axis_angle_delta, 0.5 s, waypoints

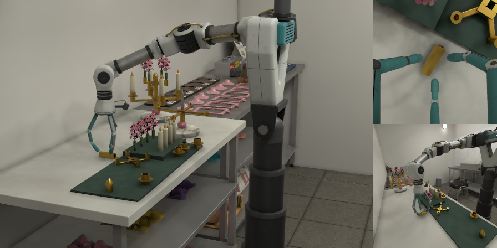R 670 -70 39, 0 0 -100, 2 100 0, 52, tips 0 -32 200, 28 16 199, -29 17 199. Base. Camera -466 1800 728, 38 -89 -26, -92 -39 0

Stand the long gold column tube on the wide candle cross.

position: 0.0 0.1 -2.5; rotation: -0.19 -0.12 0.97 0.3; gripper: 5.3; thumb: 0.0 0.1 0.0; index: 0.0 0.0 0.0; middle: 0.0 0.0 0.0
base: 0.0 0.1 0.0
